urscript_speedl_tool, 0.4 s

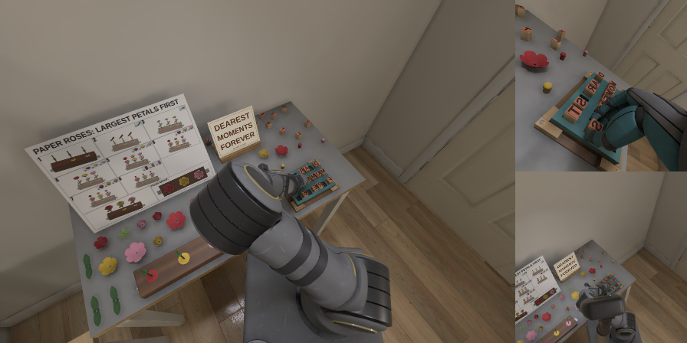R 119 695 386, -9 98 19, 89 -1 45, 15, tips 14 25 104, 21 53 106, 5 53 106. Base. Head 1 57. Camera 738, 0 84 54, 100 0 0

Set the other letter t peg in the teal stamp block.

speedl(in_tool([0.044, 0.012, -0.044, 0.01, -0.02, -0.04]), a=5)
rq_move(164)
set_thumb([-0.003, -0.021, 0.000])
set_index([0.000, 0.019, 0.000])
set_middle([0.000, 0.019, 0.000])
set_base([0.000, 0.000, 0.000])
set_head([0.00, 0.00])
